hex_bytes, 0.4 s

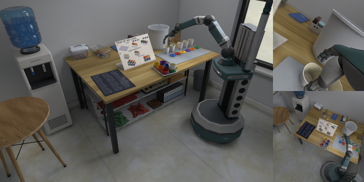R 321 801 2129, -15 98 -9, -50 0 87, 83, tips 15 -2 125, 21 96 126, 4 96 125. Base. Camera 1678, -2 56 83, 100 4 0

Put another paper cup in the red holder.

7D783E82280E805822229800800800800800800800800800800800800
